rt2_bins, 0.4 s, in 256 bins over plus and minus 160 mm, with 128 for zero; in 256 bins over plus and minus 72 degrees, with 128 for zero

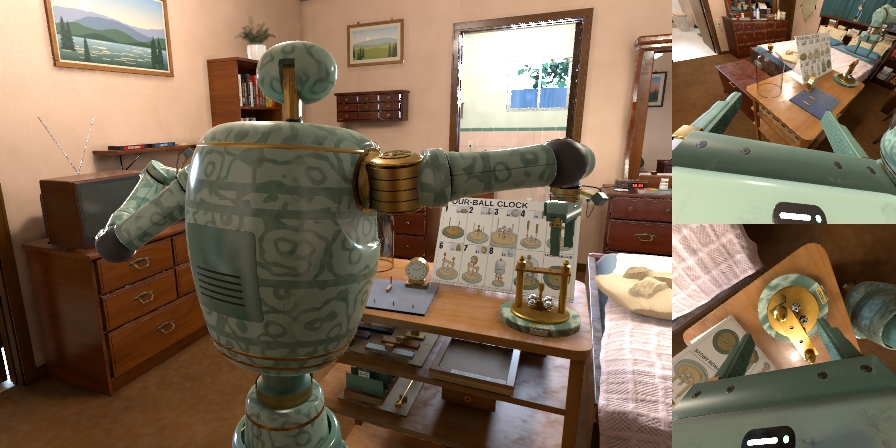R 567 -445 208, 0 -2 -100, -99 15 0, 86. L 277 454 332, 77 -59 -26, -63 -77 -11, 110. Base. Camera -656 -623 537, 79 57 -23, 58 -82 -2

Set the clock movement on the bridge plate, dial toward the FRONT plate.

0 126 174 131 121 129 157 55 128 128 128 128 128 128 0 128 128 128
